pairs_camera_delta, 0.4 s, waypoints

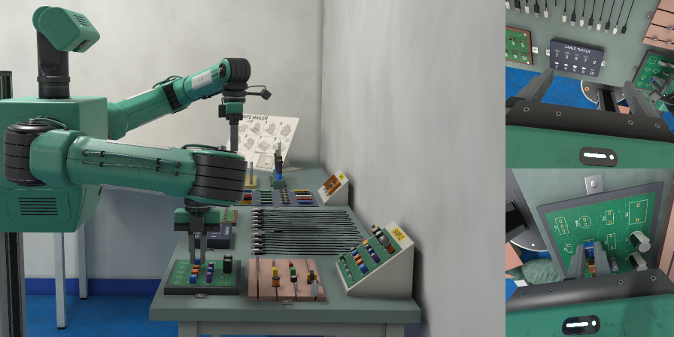R -136 221 1623, -1 99 14, 100 1 0, 14. L -53 -68 1877, -1 99 15, 2 15 -99, 110. Camera 503, 1 -99 -15

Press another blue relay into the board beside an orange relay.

R: position x=-1 y=+16 z=+3 rotation rx=+0.0 ry=-0.1 rz=+0.0 grip=-14 | L: position x=+1 y=+0 z=+0 rotation rx=+0.1 ry=+0.0 rz=+0.0
